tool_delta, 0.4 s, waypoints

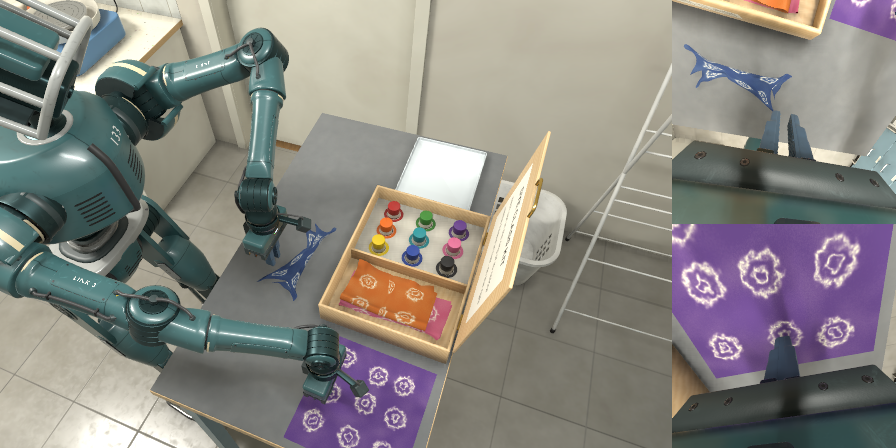R -69 1075 384, -1 100 0, -40 0 -92, 0. L -185 933 630, -1 100 0, -39 0 -92, 13. Base. Camera 1091, -4 79 61, 100 5 0

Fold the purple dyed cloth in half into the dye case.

R500500504500501500500 L500501500 B500499500
